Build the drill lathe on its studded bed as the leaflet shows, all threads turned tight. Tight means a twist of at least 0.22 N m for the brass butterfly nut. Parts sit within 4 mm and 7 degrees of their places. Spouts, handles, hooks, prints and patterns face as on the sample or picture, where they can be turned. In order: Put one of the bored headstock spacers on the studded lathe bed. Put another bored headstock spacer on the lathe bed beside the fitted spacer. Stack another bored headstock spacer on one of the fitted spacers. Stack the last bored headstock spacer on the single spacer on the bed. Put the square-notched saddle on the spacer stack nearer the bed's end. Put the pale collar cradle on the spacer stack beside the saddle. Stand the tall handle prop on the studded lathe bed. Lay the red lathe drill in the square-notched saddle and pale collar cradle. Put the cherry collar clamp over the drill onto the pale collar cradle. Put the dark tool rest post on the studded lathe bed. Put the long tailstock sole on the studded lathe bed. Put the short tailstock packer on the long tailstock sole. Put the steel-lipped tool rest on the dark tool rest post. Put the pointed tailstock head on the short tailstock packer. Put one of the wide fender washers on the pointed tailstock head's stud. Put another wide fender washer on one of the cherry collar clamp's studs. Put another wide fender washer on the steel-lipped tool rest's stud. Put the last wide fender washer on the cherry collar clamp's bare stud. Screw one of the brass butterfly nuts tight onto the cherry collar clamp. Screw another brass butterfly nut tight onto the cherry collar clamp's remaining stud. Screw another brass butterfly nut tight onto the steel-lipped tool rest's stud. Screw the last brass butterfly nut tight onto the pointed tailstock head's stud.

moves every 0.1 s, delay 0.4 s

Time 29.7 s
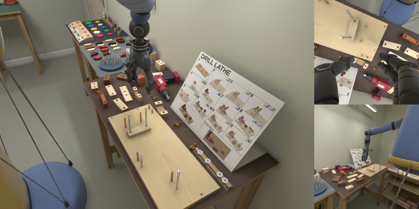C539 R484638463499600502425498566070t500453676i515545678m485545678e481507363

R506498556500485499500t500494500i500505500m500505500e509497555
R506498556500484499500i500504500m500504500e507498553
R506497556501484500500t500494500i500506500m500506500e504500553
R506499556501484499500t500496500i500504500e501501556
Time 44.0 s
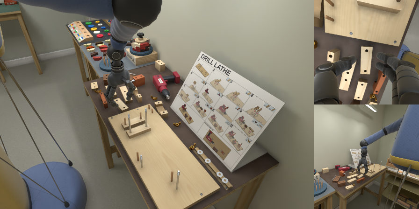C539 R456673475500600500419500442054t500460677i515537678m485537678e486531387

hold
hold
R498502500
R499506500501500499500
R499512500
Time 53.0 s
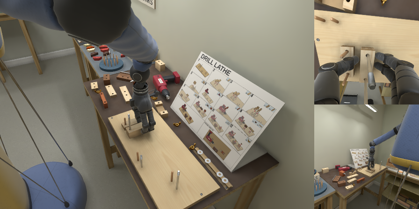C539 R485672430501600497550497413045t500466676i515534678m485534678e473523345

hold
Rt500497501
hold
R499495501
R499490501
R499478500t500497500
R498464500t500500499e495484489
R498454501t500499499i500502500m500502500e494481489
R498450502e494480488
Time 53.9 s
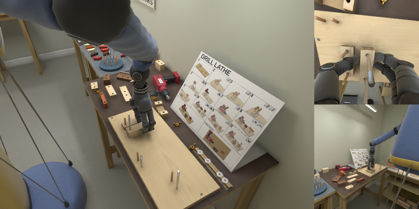C539 R485671430501600498550498413047t500464677i515534678m485534678e472522345

R495452506t500497500i500505500m500505500
R490457514t500497500
R484466524499501501500t500495500i500505500m500505500
R479476533i500504500m500504500
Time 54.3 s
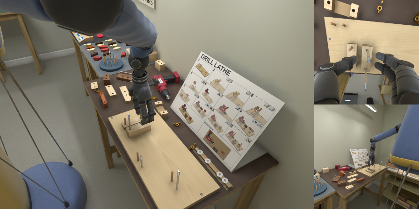C539 R485654431501600498550498413050t500463676i515535678m485535678e470515339

R476485537500501500500t500495500i500505500m500505500
R474493539500501500500t500496500m500504500e517496534
R474497538t500494500i500506500m500506500e517498536
R475498538500501500500e516500537
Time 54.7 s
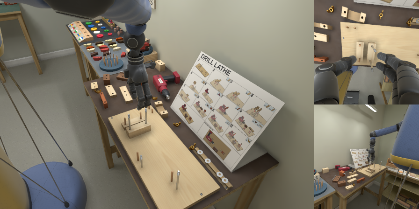C539 R479639439501600498549498413059t500459676i515540678m485540678e472510344

R475498538501501500500t500494500i500506500m500506500e514502536
R475498539501501501500e513502538
R474499539501501501500t500495500i500505500m500505500e513502540
R474499538501501500500i500504500m500504500
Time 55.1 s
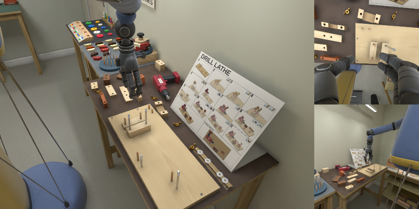C539 R468638457501600498547498412071t500452676i515546678m485546678e480509360

R475498539501501500500t500495500i500506500m500506500
R474501538
R475498538501501500500t500494500i500506500m500506500e507504543
R475499537501501500500m500504500e505502543
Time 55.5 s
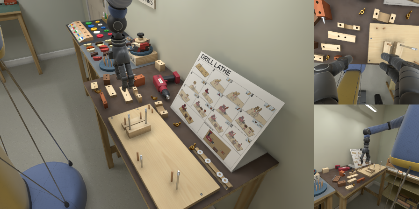C539 R458638473500600499546499411081t500447676i515551678m485551678e485509378

R475504538501501500500t500494500i500505500m500505500
R474514538501501500500
R475523537501501500500t500495500i500505500m500505500
R476535534501501500500m500504500
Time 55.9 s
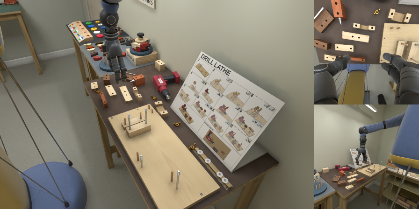C539 R449638488500600500545499411092t500442676i515556678m485556678e489510398

R480541530501501500500t500495500i500506500m500506500e497532536
R484543524e495533530
R489541516t500495500i500506500m500506500e495530520
R493538508t500496500
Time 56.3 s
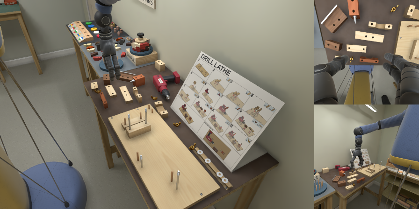C539 R438650505500600500543500410103t500437676i515561678m485562678e489519418

R496532503
R498524500
R499514500
R499506500
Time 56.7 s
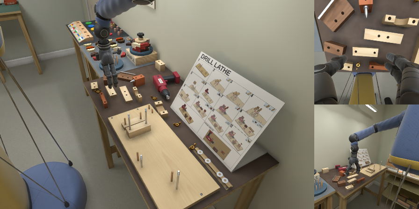C539 R434667511500600500543500410113t500431677i515567678m485567678e487531430

R499502500
hold
hold
hold
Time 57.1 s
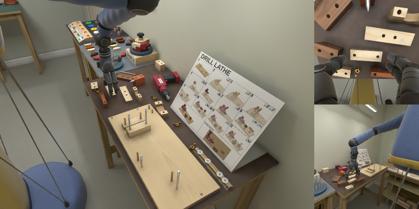C539 R434673511500600501543501410115t500431677i515568678m485568678e486537430

R498502500500501500500
R499507500
R499513500
R499517501
R498515501
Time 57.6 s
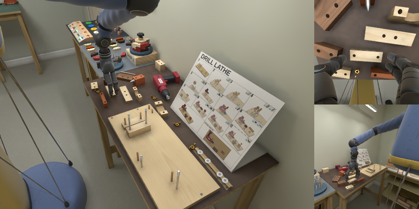C539 R434674511500600501543501410115t500431677i515568678m485568678e486537430

R498511500
R499505500
hold
Rt500508500i500492500m500492500
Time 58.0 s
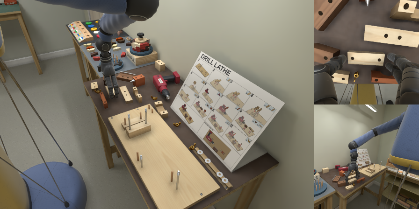C539 R435680511500600500542501409115t500431677i515568678m485568678e485542430

Ri500489500m500489500
Ri500489500m500489500
Rt500503500i500494500m500494500
Rt500497500i500499500m500499500
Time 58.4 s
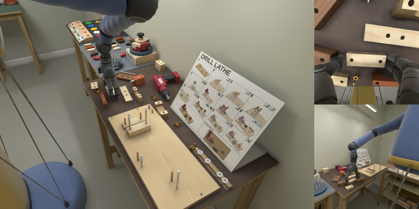C539 R435681511500600500542500409113t500432677i515567678m485568678e485543431

Rt500507501i500492501m500492501
Rt500517501i500485501m500485501
Rt500525499i500478500m500479500
Rt500524499m500480500
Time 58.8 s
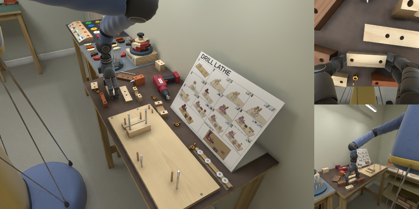C539 R435681511500600500542500409105t500434676i515562677m485562677e485543431

Rt500526498i500477499m500477499
hold
hold
hold
R498496500
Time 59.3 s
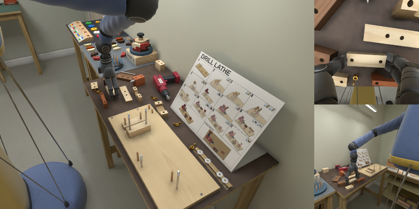C539 R435681511500600500542499409100t500438677i515560678m485560678e485543431

R498490500t500524499i500478499m500478499
R499477500501501500500
R500465498501502500500t500523499i500479499m500480499e506477489
R503459491500505500500i500480499e507473483
R508458484500510500500t500522499m500481499e507472474
R512459477500515500500i500481499
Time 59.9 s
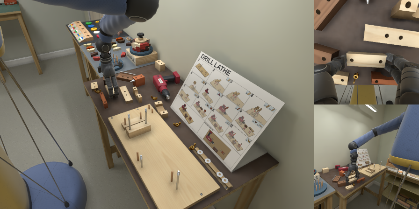C539 R435677511500600500542500409100t500437677i515560678m485560678e485540430

R515461471499518500500t500521499m500482499
R516467468499519500500i500482500m500483500
R517473468499520500500t500520500i500483500
R516482468499520501500t500519500m500484500
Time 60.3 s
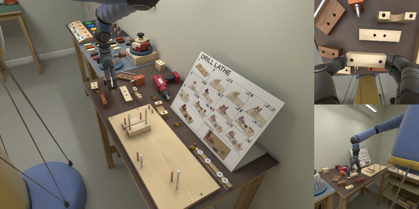C539 R438660504501600502529501404100t500437677i515560678m485560678e488528420

R517490468500520500500e497491455
R517496468500520500500
R516498468499520500500
R516499468499520500500
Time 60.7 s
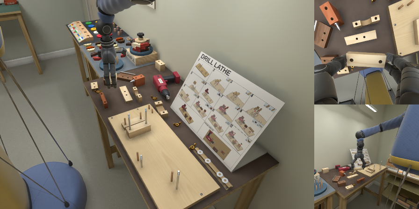C539 R446649489500600501498501400101t500436677i515559678m485559678e489522402

R516499469499520500500
R516499468499520500500
R516499468500520500500
R516498468500520499500e488497458
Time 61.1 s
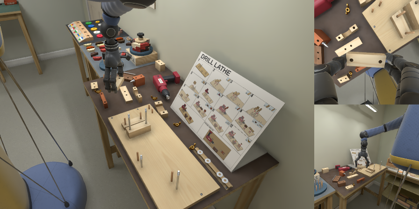C539 R453648477500600501472501404101t500436677i515559678m485559678e487520384

R516498468500519499500e487496460
R516498469499519500500e487497461
R516499469499520500500e486499462
R516500469500520499500e484499462
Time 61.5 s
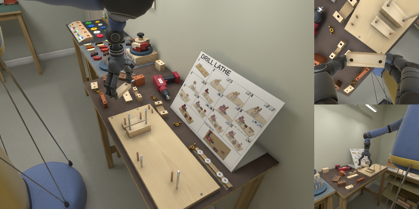C539 R461648462501600501443501418101t500436677i515559678m485559678e482520367

R516502470500519499500
R513506475500516500500
R510513480499513500500
R506515487499508500500
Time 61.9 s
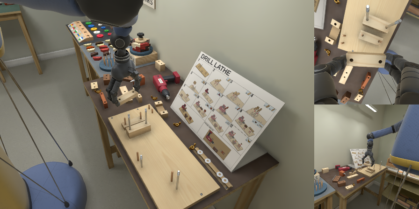C539 R468649450501600501424501435101t500436677i515559678m485559678e476519352

R503515494500504499500
R500512498
R498510499
R498506500500500500500
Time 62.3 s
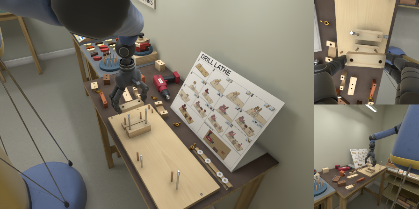C539 R473654441500600500413500451101t500436677i515559678m485559678e472521344

R498503501
R499500501
hold
hold
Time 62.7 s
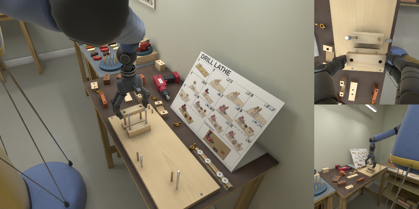C539 R473659440501600500412501452101t500436677i515559678m485559678e472523344

hold
R498499500
R498500500
R498502500499501500500
R498503500
R498505500
R498506500
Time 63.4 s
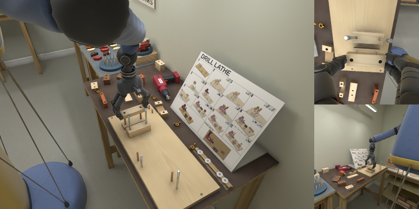C539 R473659440501600500412501452101t500436677i515559678m485559678e472524344

R498508501
R498510501
R499513500e501505503
R499515500e501506503
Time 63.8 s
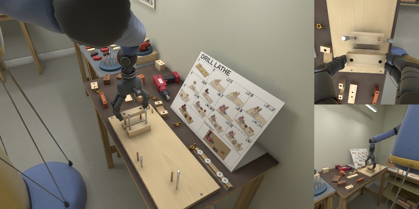C539 R473662440500600499412500453101t500436677i515559678m485559678e473525346

R499514500e501505503
R498512500
R499507501
R498504500
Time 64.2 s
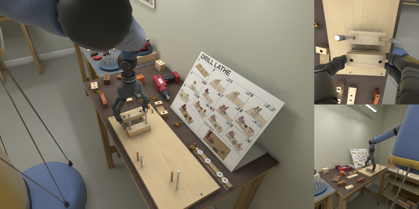C539 R473667440501600499412500452101t500436677i515559678m485559678e474527348

hold
hold
hold
Rt500515500i500488500m500488500
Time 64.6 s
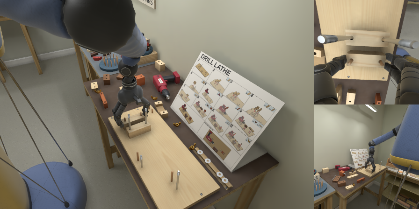C539 R473672440501600499412500453101t500436677i515559678m485559678e474529349

Rt500505500i500496500m500496500
Rt500499500i500501500m500501500
Rt500498500i500502500m500502500
Rt500497500i500503500m500503500
Rt500496500i500504500m500504500
Rt500494500i500508500m500508500
Rt500497500i500506500m500506500
hold
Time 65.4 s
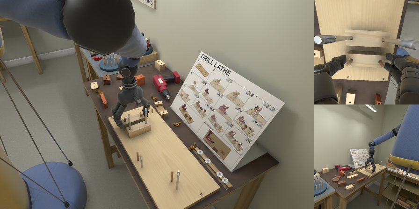C539 R473672440501600499412500453107t500433677i515562678m485562678e474529349

Rt500501500
hold
hold
hold
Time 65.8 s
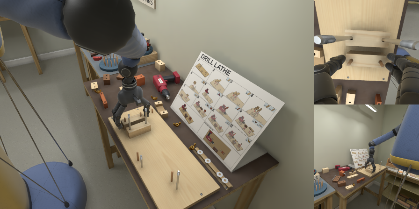C539 R473672440501600499412500453116t500430677i515568678m485568678e474529349

hold
R499494501
R499489501t500498500i500502500m500502500
R499479501
R500471501500502500500i500502500m500502500
R502470503500506500500
R505476506500510500500
R509485510500514500500
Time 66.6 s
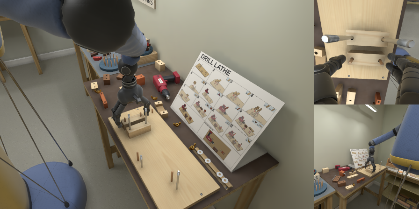C539 R473666440501600500412501453118t500429677i515569678m485569678e474527347

R511493512500518500500
R512497512499520500500e506499511
R512499511499520500500e506499511
R512498512500520499500
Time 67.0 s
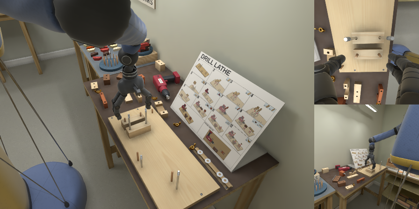C539 R476658442501600500406501465119t500428677i515570678m485570678e473524346

R512499512500520499500
R512498512500520500500
R512498512500520500500
R511498512500520500500
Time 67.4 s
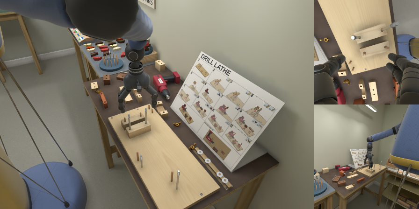C539 R481658447501600500400500493119t500428677i515570678m485570678e476524351

R512499512500520499500
R512498512500520499500e504502510
R512498512500519499500e504501510
R512498512500519500500e504501510
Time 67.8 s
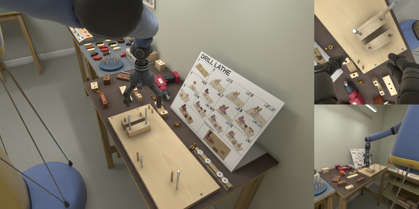C539 R487658453500600499403500526119t500428677i515570678m485570678e478525356

R512499511500520500500
R512499512500520500500
R512498512500520499500
R512498512500520499500
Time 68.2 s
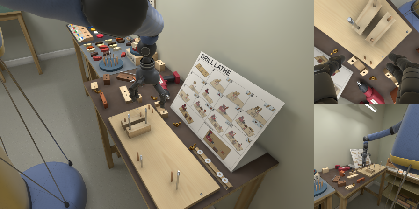C539 R493658457500600500415500553119t500428677i515570678m485570678e480526361

R512499512500520499500
R512499512500520500500
R511499512500519500500e503504511
R511502511500518499500e503504511
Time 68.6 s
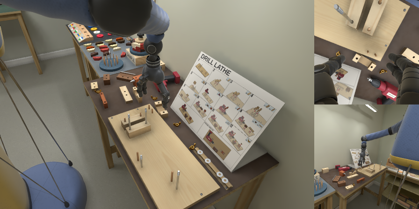C539 R499658462500600499434500575119t500428677i515570678m485570678e481527365

R510507511500517499500e503506512
R507514508500514500500
R505518506500509500500
R502519503500505499500
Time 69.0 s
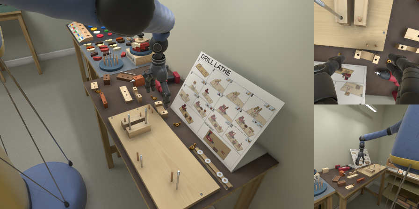C539 R504659467500600500454500589119t500428677i515570678m485570678e482529370

R500516502
R498511500
R498507500
R499503501
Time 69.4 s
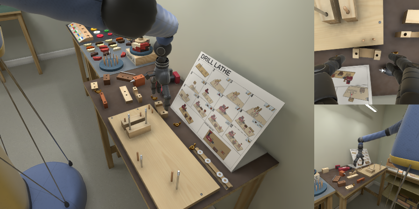C539 R507667469500600499469501595119t500428677i515570678m485570678e483534375

hold
R499499500
hold
hold
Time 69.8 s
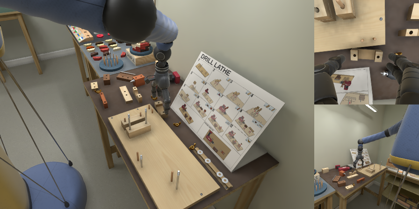C539 R506670469500600499468501595119t500428677i515570678m485570678e483536376

hold
R499502500500501500500
R499507500
R498513499
R498518499501500500500
R498517499
R499513500
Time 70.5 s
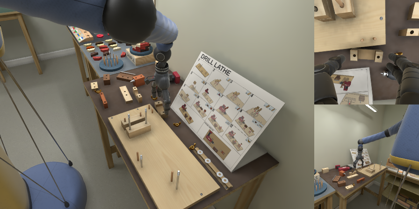C539 R507672469500600500469500595119t500428677i515570678m485570678e483537376

R498507500
Re501500504
hold
R499498501
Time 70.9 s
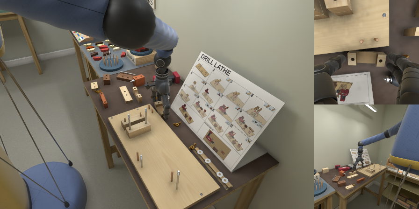C539 R507679469500600500469500595119t500428677i515570678m485570678e482541377

hold
Rt500510500i500491500m500491500
Rt500513500i500488500m500488500
Rt500512500i500488500m500488500
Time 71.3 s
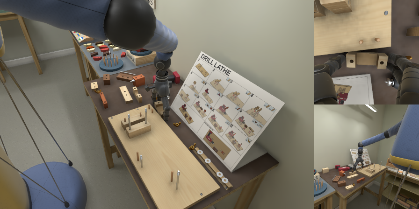C539 R506680469500600500469500595119t500428677i515570678m485570678e483540377

Rt500504500i500495500m500495500
Rt500503501i500494501m500494501
Rt500513501i500487501m500487501
Rt500523500i500481500m500481500
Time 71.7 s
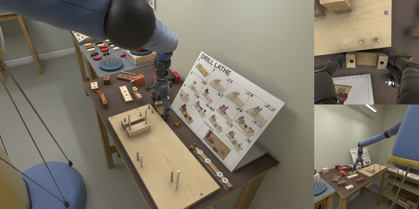C539 R507680469500600500469500595104t500436677i515562678m485562678e482540377

hold
Rt500527498i500479499m500479499
hold
hold
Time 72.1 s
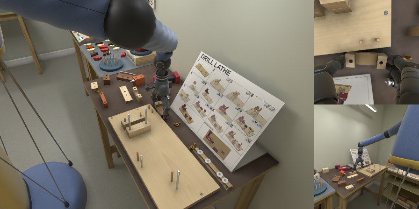C539 R507680469500600500469500595100t500437677i515560678m485560678e483540377

hold
R499494500
R498487500
R498475500
R498464499500502500500
R495458496500506500500t500525499
R490458493500510500500
R486460490499514500500e497483482
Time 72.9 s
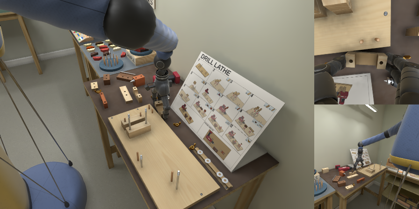C539 R506677469500600500469500595100t500437677i515560678m485560678e482538375

R484464488499518500500e496486482
R483472487499520501500e495489481
R482480486500520501500
R482489485500520501500
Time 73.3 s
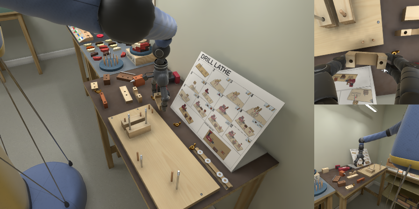C539 R503659466501600501482499598100t500437677i515560678m485560678e481531368

R482494486500520500500t500524499i500480499m500480499
R482498486499520500500
R482499487499520501500
R482499486500520501500
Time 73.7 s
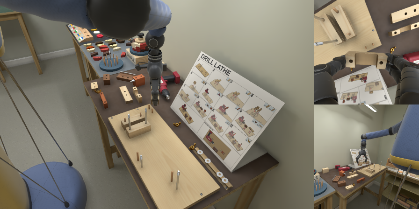C539 R497651461501600501507499600100t500437677i515560678m485560678e479528360

R482498486500520500500
R482498486500519500500
R482499486500519501500e493499486
R482499486500520501500
